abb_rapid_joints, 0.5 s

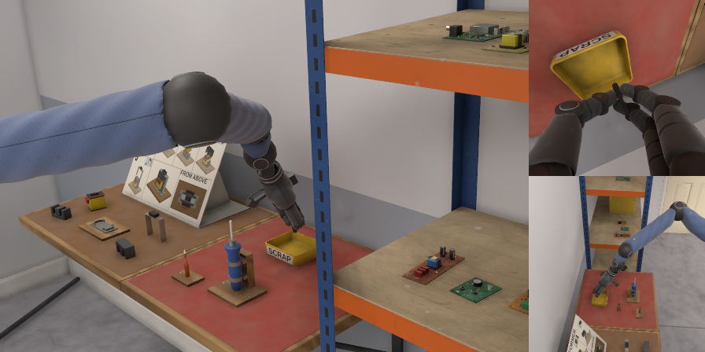R joints 106 41 -119 101 -43 -8 70, 923 -179 85, 46 25 -85, 12 93 34, 0, tips 0 -11 176, 15 14 178, -15 4 176. Torso joints 582. Base. Camera 90 -1566 800, 45 83 -34, 86 -50 -7
MoveAbsJ [106.3,41.0,-119.1,100.8,-42.7,-7.8,70.1], vmax, fine, tool0;
g_MoveTo 0.0;
Set_thumb [0.0,-10.5,175.7];
Set_index [15.2,13.8,177.9];
Set_middle [-15.2,4.4,176.4];
Set_torso [582.2];
Set_base [0.0,0.0,0.0];

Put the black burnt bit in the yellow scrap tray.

MoveAbsJ [103.5,40.8,-120.5,100.3,-39.7,-10.1,69.3], vmax, fine, tool0;
Set_thumb [0.0,-6.2,173.9];
Set_index [15.2,8.4,175.8];
Set_middle [-15.2,4.0,175.7];
